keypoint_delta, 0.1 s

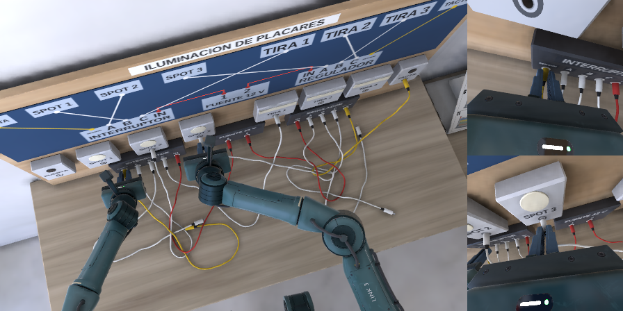R -77 1089 330, -16 70 69, 97 0 23, 6. L -312 1204 278, -19 72 66, 96 0 28, 10. Base. Camera 1269, 0 96 27, 100 0 0

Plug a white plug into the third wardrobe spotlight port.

R500500504505498503495498501 L500499500496500499505500502 B500500500
